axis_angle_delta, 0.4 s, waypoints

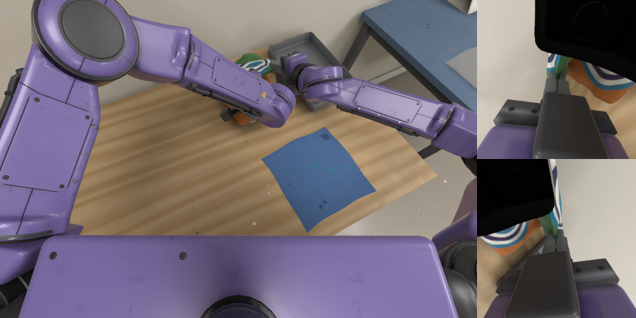R 624 -108 158, 78 39 -50, 44 23 87, 6. L 570 6 154, 78 39 -50, -45 -22 -87, 6. Base. Head 0 66. Camera 110 0 654, 41 0 -91, 0 -100 0

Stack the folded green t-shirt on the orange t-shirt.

right position: -3.1 -1.5 -3.5; rotation: 0.11 -0.99 0.06 0.5; gripper: 0.4
left position: -3.0 -1.5 -3.4; rotation: 0.11 -0.99 -0.04 0.5; gripper: 0.5
base: 0.0 0.0 0.0
head: 0.0 -0.1
